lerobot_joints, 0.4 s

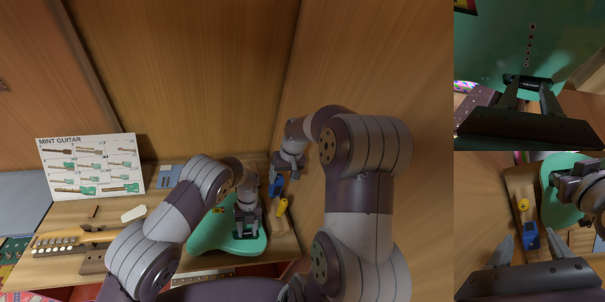R joints 9 10 22 98 0 49 -9, 431 -251 254, 1 0 -100, 0 100 0, 66. L joints -42 46 20 78 17 53 -151, 325 -117 87, -36 1 -93, 0 -100 -1, 43. Torso joints 729. Base. Camera 24 -10 809, 71 -7 -70, -10 -99 0
{"right_j1.pos": 9.4, "right_j2.pos": 10.1, "right_j3.pos": 21.6, "right_j4.pos": 98.1, "right_j5.pos": 0.1, "right_j6.pos": 49.3, "right_j7.pos": -9.3, "right_grip.pos": 70, "left_j1.pos": -41.6, "left_j2.pos": 46.1, "left_j3.pos": 20.0, "left_j4.pos": 78.1, "left_j5.pos": 17.1, "left_j6.pos": 53.4, "left_j7.pos": -150.8, "left_grip.pos": 46, "t1.pos": 728.9, "forward.pos": 0.0, "left.pos": 0.0, "turn_left.pos": 0.0}

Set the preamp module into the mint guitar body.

{"right_j1.pos": 9.4, "right_j2.pos": 10.1, "right_j3.pos": 21.6, "right_j4.pos": 98.1, "right_j5.pos": 0.1, "right_j6.pos": 49.3, "right_j7.pos": -9.3, "right_grip.pos": 70, "left_j1.pos": -41.6, "left_j2.pos": 47.7, "left_j3.pos": 20.5, "left_j4.pos": 77.3, "left_j5.pos": 17.4, "left_j6.pos": 51.9, "left_j7.pos": -151.7, "left_grip.pos": 37, "t1.pos": 728.9, "forward.pos": 0.0, "left.pos": -0.2, "turn_left.pos": 0.0}
